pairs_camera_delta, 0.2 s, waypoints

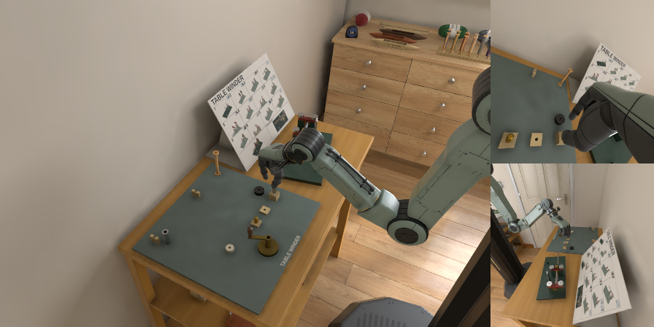R 80 50 1234, -1 72 69, -54 -59 60, 14, tips 20 33 149, 21 79 151, 8 53 90, -13 48 80. Base. Camera 976, -2 -75 -66

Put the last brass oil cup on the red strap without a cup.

position x=-21 y=+38 z=-21 rotation rx=-0.8 ry=-5.1 rz=-4.1 grip=-1 thumb thumb_x=+0 thumb_y=+0 thumb_z=+0 index index_x=+0 index_y=+0 index_z=+0 middle middle_x=+0 middle_y=-1 middle_z=-1 ring ring_x=+0 ring_y=+0 ring_z=+0 | base forward=+0 left=+0 turn_left=+0.0
